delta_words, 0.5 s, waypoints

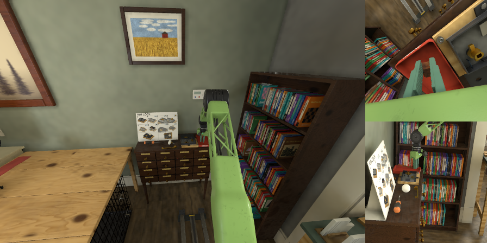R 196 705 1012, 0 100 -1, -95 0 32, 17. Camera 744, 0 43 90, 100 0 0

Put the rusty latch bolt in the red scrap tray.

R right 2 down 32 away 4 cw 1 close 17
